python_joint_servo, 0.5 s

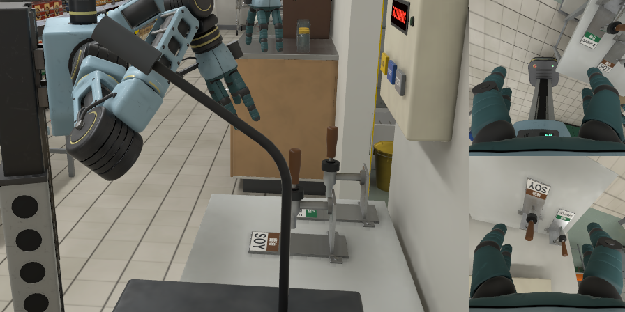R joints -21 71 66 143 -83 112 130, 317 -353 274, 40 0 -92, 2 100 1, 112, tips 18 -66 131, 19 66 131, -19 66 131, -19 -66 131. L joints 121 -2 -89 54 -65 107 -30, 471 -40 358, 0 0 -100, 0 -100 0, 112, tips 19 66 131, 19 -66 131, -19 -66 131, -19 66 131. Torso joints 670. Base. Camera 21 -1416 548, 25 92 -32, 96 -26 0
right.servo_j([-0.374, 1.238, 1.157, 2.500, -1.442, 1.960, 2.261])
right.gripper.move(0.112)
right.move_thumb(0.018, -0.066, 0.131)
right.move_index(0.019, 0.066, 0.131)
right.move_middle(-0.019, 0.066, 0.131)
right.move_ring(-0.019, -0.066, 0.131)
left.servo_j([2.104, -0.035, -1.549, 0.944, -1.126, 1.874, -0.517])
left.gripper.move(0.112)
left.move_thumb(0.019, 0.066, 0.131)
left.move_index(0.019, -0.066, 0.131)
left.move_middle(-0.019, -0.066, 0.131)
left.move_ring(-0.019, 0.066, 0.131)
torso.move(0.670)
base.move(0.000, 0.000, 0.000)

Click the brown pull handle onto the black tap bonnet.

finish()
